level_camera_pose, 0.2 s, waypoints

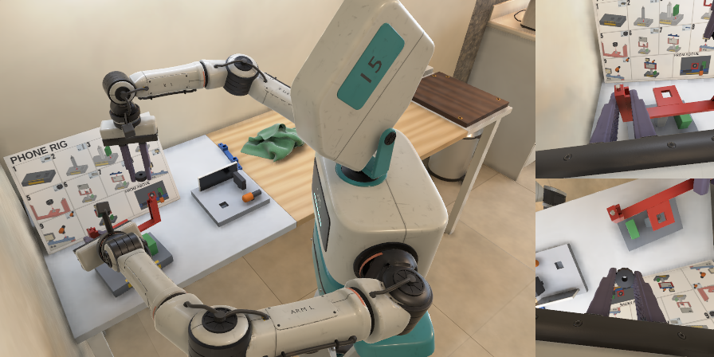R -337 713 864, 0 100 0, -98 0 -20, 29. L -414 758 678, -57 55 62, 74 0 67, 19. Base. Camera 954, 0 64 77, 100 0 0
R416678466500600500402500480029 L396689419443555562574500567019 B500500500

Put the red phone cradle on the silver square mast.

R411687467500600500404500471000 L396689419444555562574499567000
